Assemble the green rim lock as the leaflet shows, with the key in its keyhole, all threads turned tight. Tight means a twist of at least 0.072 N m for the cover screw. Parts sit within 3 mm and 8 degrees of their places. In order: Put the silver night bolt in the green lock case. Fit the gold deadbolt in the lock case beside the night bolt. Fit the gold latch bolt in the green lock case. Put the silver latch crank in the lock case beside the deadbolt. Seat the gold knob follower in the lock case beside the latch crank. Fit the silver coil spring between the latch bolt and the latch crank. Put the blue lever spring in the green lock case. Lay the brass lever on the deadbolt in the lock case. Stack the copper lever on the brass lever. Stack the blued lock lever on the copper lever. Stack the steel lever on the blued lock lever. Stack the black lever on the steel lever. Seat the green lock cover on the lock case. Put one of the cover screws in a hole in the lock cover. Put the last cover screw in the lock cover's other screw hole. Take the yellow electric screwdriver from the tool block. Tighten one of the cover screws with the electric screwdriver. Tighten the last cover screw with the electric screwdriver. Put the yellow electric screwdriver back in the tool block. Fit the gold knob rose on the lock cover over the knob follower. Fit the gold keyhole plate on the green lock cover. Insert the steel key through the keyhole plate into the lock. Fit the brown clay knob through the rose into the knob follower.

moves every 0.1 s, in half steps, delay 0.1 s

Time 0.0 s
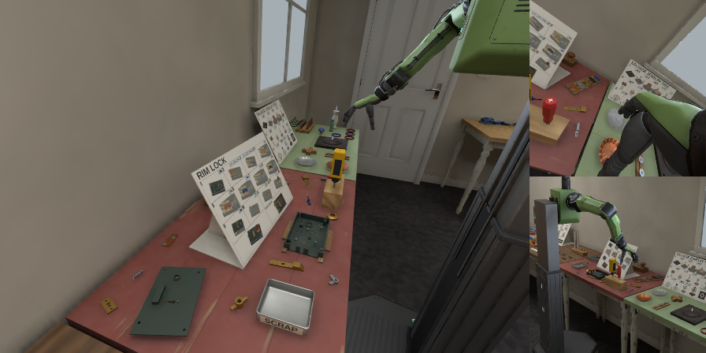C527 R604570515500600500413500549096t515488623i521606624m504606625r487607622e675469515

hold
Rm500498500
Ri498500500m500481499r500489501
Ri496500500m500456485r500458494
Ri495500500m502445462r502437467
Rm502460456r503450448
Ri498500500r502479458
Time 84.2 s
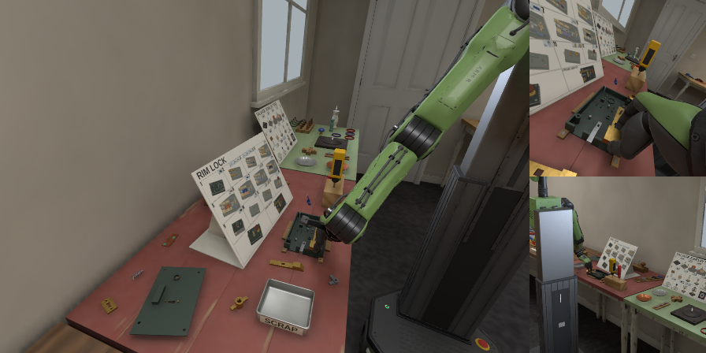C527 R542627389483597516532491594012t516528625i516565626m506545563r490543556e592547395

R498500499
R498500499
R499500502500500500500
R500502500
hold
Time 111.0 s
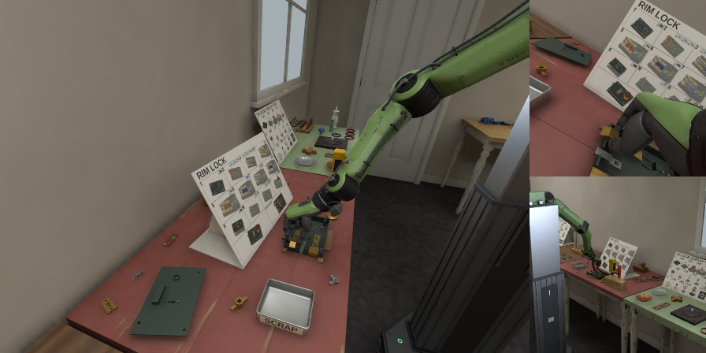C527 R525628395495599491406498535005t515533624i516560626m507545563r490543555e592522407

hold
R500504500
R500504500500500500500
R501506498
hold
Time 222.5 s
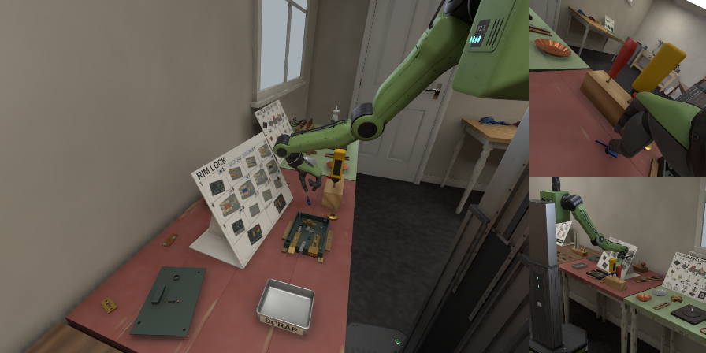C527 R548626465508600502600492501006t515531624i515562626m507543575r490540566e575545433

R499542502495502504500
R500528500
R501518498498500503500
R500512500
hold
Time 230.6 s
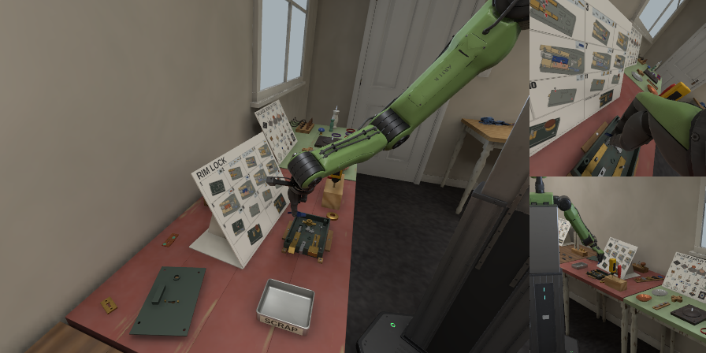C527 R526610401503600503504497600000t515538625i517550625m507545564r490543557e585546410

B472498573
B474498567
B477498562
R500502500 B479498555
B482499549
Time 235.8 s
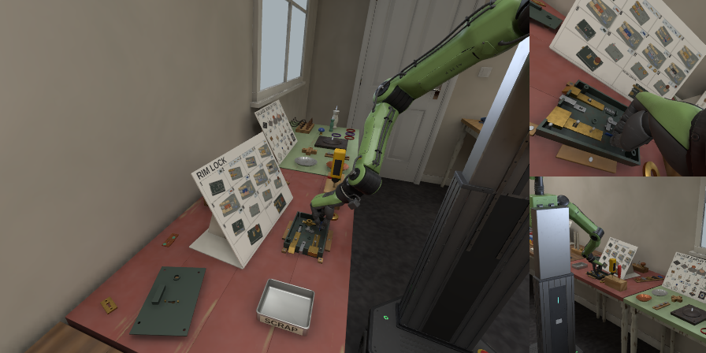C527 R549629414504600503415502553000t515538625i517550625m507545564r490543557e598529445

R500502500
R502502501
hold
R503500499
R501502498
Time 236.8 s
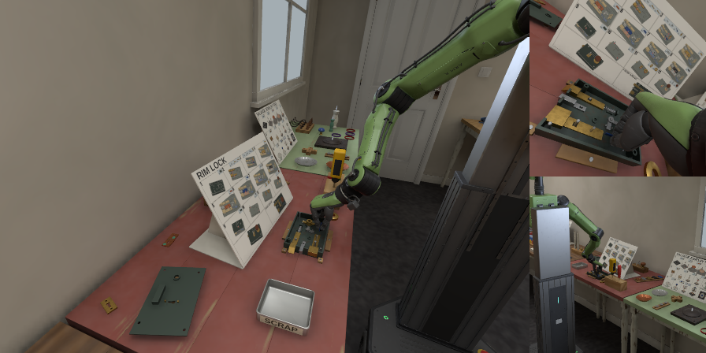C527 R549630414504600503415502553000t515538625i517550625m507545564r490543557e598530444

hold
R500502500
R500502500500500500500
hold
hold
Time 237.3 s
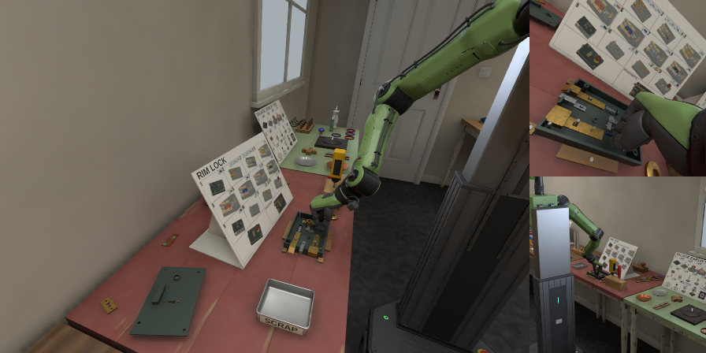C527 R549630414504600502415502553000t515538625i517550625m507545564r490543557e598530444

Rt501511496i500495498
hold
hold
R500502500
R500504500
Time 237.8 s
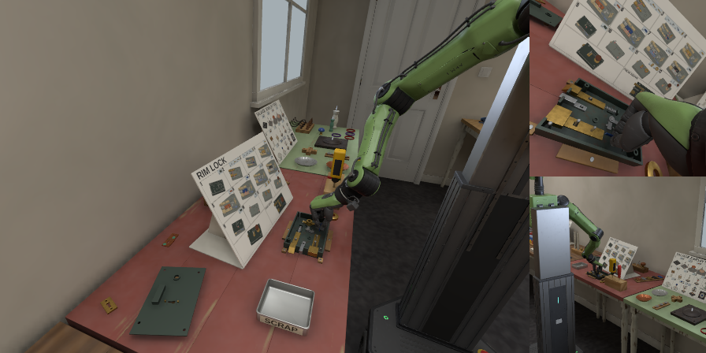C527 R549630414504600502415502553000t514538625i517550625m507545564r490543557e598530444

R502506501
R502508501501500498500
R502508501
R500508500
R500506500498500499500
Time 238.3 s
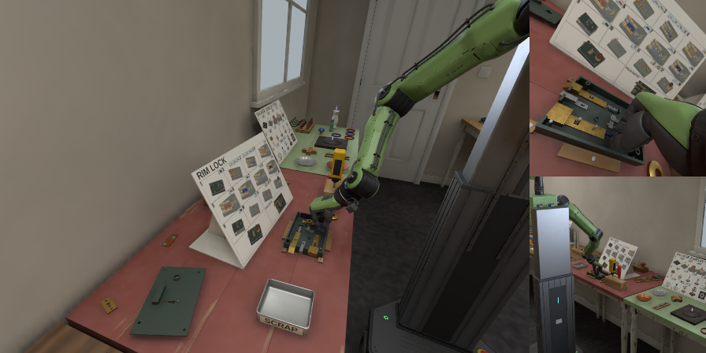C527 R549632414505600503415503553000t514538625i517550625m507545564r490543557e599532443

hold
hold
hold
Rt501505498i500498499
Rt501500500i500501500
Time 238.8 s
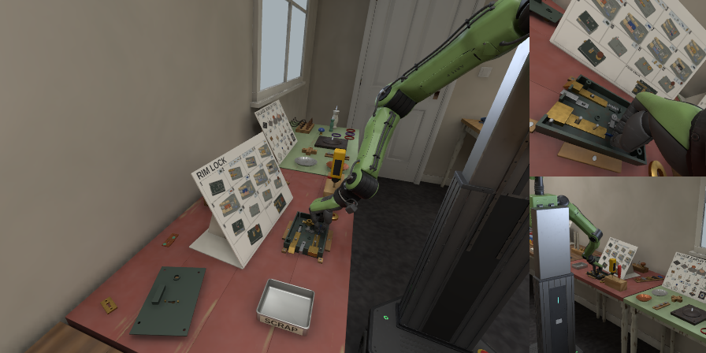C527 R549633414505600502415503553000t514538625i517550625m507545564r490543557e599532443

Rt500499500i500502501
Rt500498500i499503501
Rt500497499i499505501
Rt500495499i498512501m500499503r500499502
R500500500t500497500i499508501m500499506r500499505
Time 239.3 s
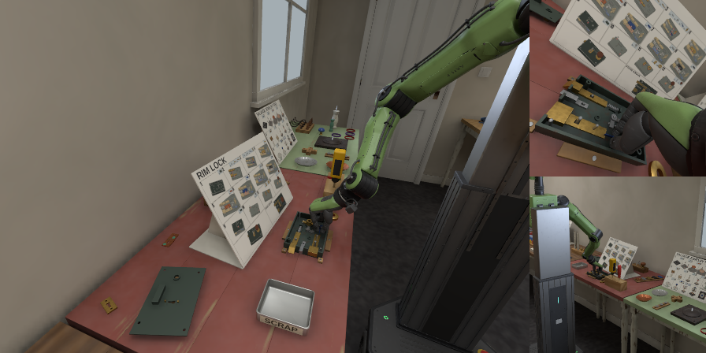C527 R549633414505600502415503553000t514534624i517552626m507545564r490543557e599532443

Rt501500500i499506500m500499507r500498506
Rt501501501i500503499m500500506r500499505
Ri500503499r500499504
Rt500501500m500500502
Rt500502500
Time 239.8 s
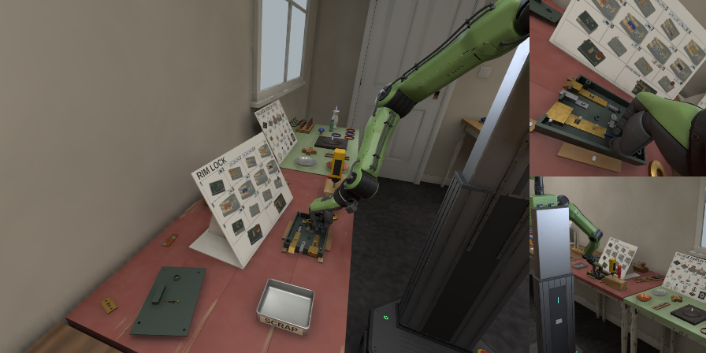C527 R549633414505600502415503553001t515534625i516557626m507543573r490540565e599532443

R500498500m500500501r500500501
R500494500
R500486500501500503500
R500478500
R500470500502500504500
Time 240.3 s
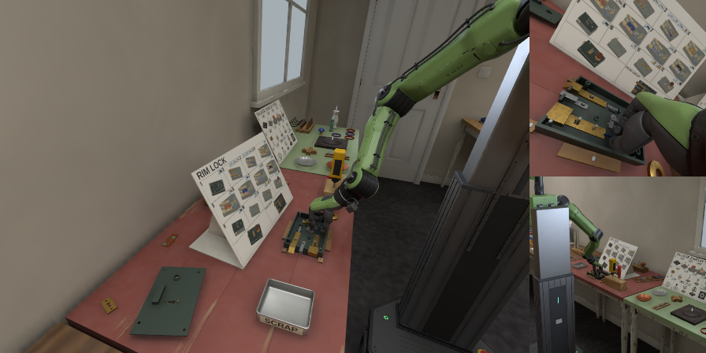C527 R549631414504600502415503553000t515536625i516558625m507543574r490540566e598530444

R502468501502500504500
R503474499501500503500
hold
hold
R500500500
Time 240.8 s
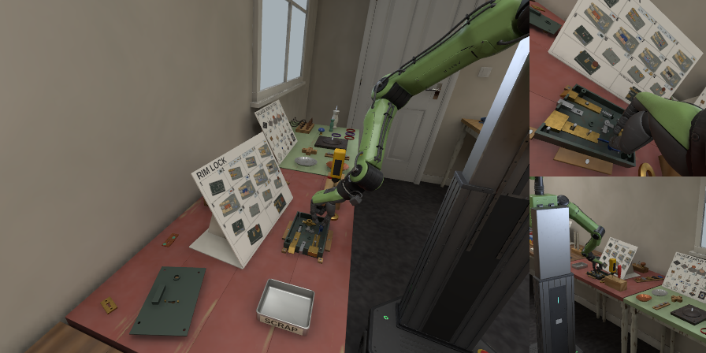C527 R549625414502600503415500553000t515536625i516558625m507543574r490540566e596526446

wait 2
R500496500500500500500t500492500i499508500
R500490500499500502500t500484500i499516500
R496490507499496502500t500477500i499523500
R490492513500490500500t500475500i500525500
R479496525497478498500
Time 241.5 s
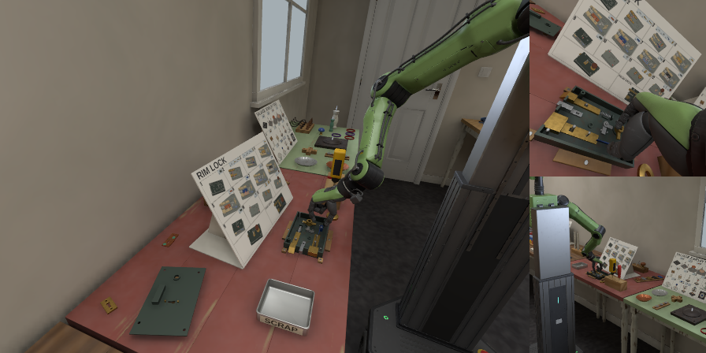C527 R548624415501600503414500551028t515517625i515578626m507543574r490540566e595524448

R471498534496468495500
R468498539495464493500t500497499
R469498538495462493500
R472494537496460491500
R475492536494460490500
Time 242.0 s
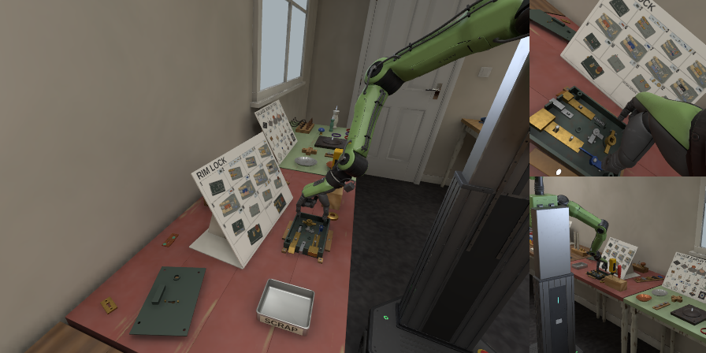C527 R541623423506600500403506524048t515504624i515590626m507543574r490540566e588512452

R478490534495462488500
R481488533495462488500
R485484530495462488500
R487482531495460488500
R489480531495460488500
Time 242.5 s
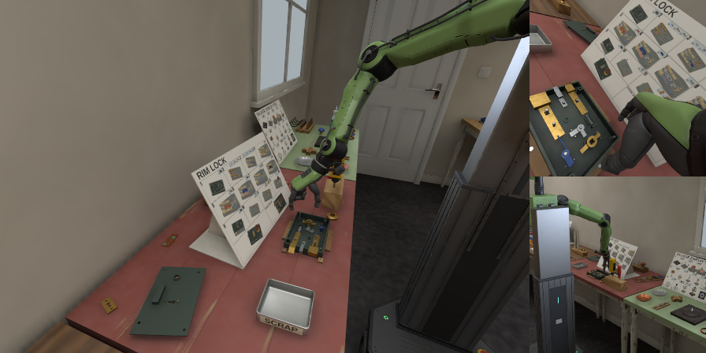C527 R537620432516599500402516490048t515504624i515590626m507543574r490540566e582503452

R492476530495462488500
R492472530493462489500
R495470529493462489500
R495468529492460491500
R495468529491460495500
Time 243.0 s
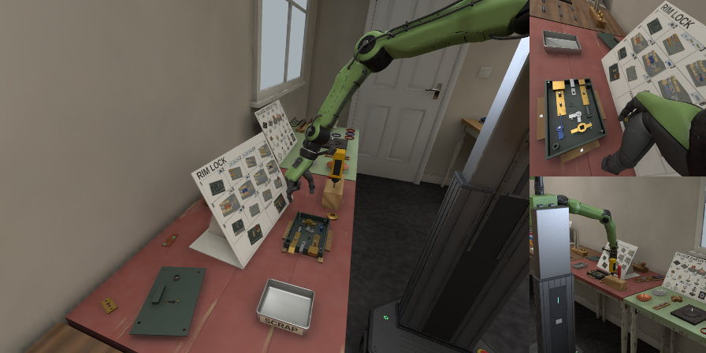C527 R535613440526597502414524456048t515504624i515590626m507543574r490540566e578498451

R495468529489462499500
R497470526488466500500
R500478521489474503500
R501488514493482505500
R502496508496490502500
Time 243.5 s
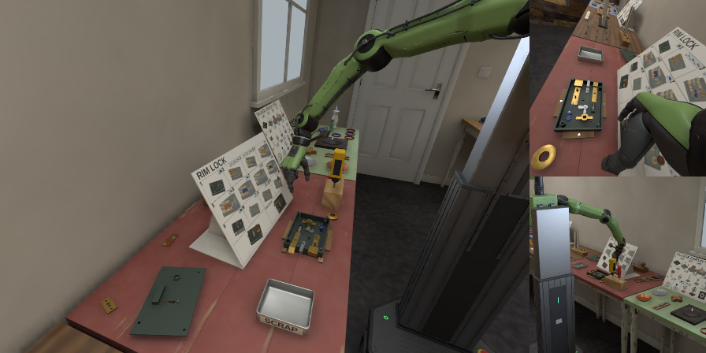C527 R533607446525597501431519431048t515504624i515590626m507543574r490540566e578499451

hold
R500500500500500500500
hold
B499500501
B492500509
B480500523
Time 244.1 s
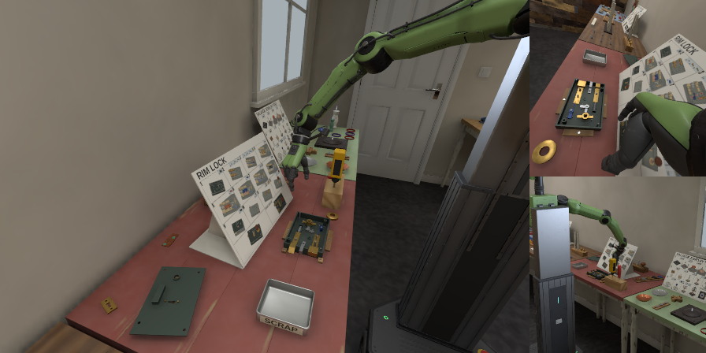C527 R533606446524597501433518428048t515504624i515590626m507543574r490540566e578500451

R502498501 B465499540
R503498502 B452498555
B443497566
R502500501 B438496571
B437496573
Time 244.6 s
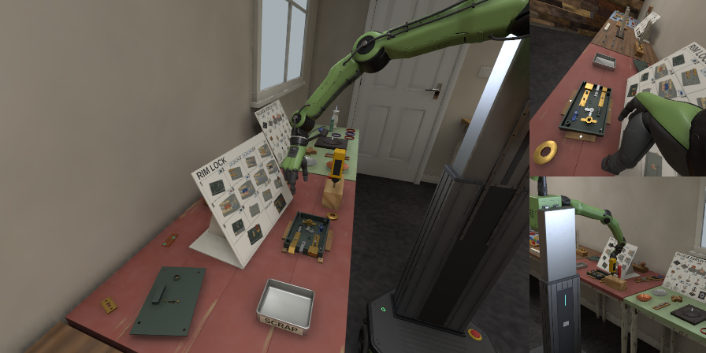C527 R533606441524597505446518418048t515504624i515590626m507543574r490540566e576500453

B440496568
B447497560
B458498547
B472499531
R499500497 B486499515
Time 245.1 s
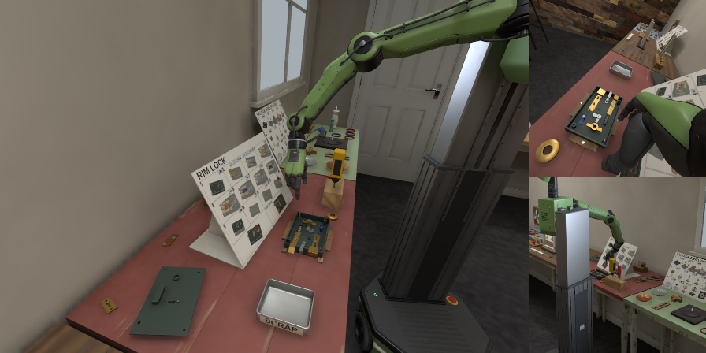C527 R534606435522597510465518408048t515504624i515590626m507543574r490540566e573500455

R498500499 B490500500
B482500488
R501500503 B467500478
B453501471
B443502463
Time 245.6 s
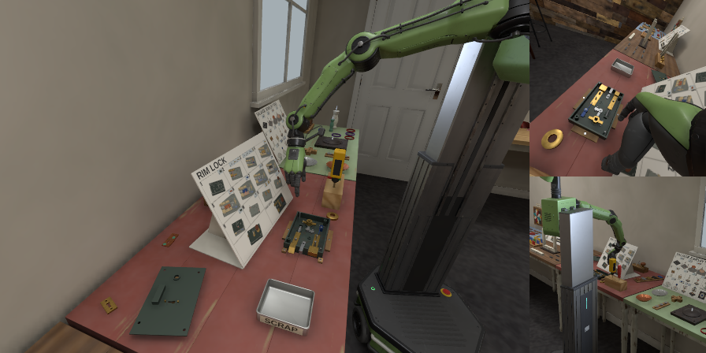C527 R534606453523597510462519410048t515504624i515590626m507543574r490540566e575500473

R501500510 B438502461
B437502462
B440502465
B449501468
B460501476
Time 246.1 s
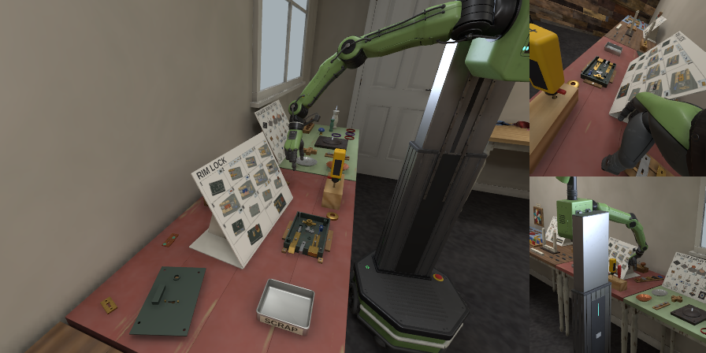C527 R540606504523597506450518415048t515504624i515590626m507543574r490540566e583500518

B474500484
R499498490
hold
hold
hold
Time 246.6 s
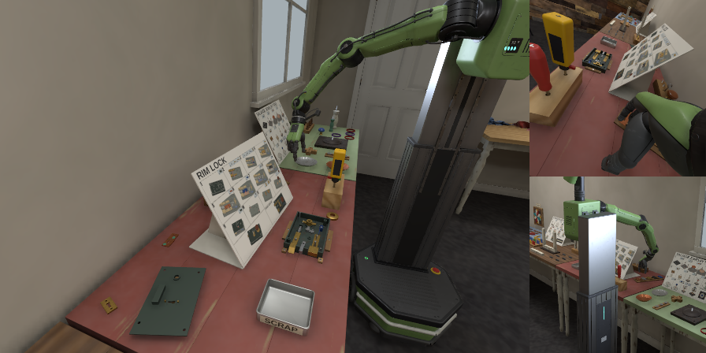C527 R542606514524597506448518417048t515504624i515590626m507543574r490540566e585500527

R501500505
hold
hold
hold
hold
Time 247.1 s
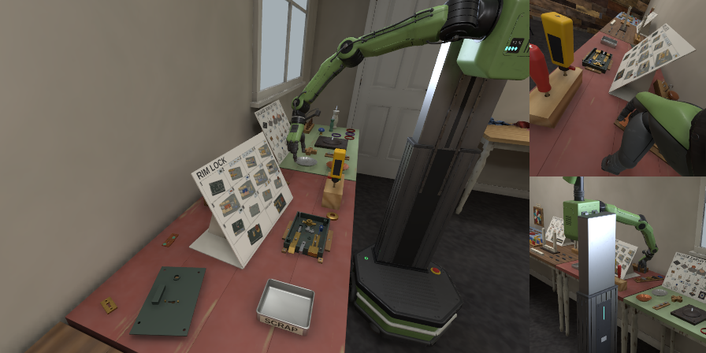C527 R542606515524597506448518417048t515504624i515590626m507543574r490540566e585500527

hold
hold
R502504501
R500518500e500518500
R500536500e500536500
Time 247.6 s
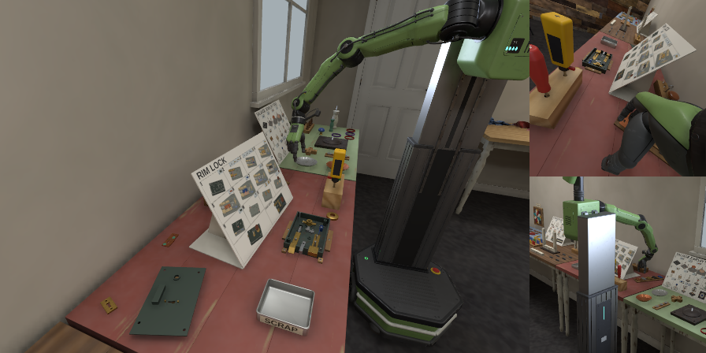C527 R542607514524597506448518417048t515504624i515590626m507543574r490540566e585501527

R500550500e502548501
R500558500e503554502
R498558499e503554502
R498554499e503552502
R497546501e498546499
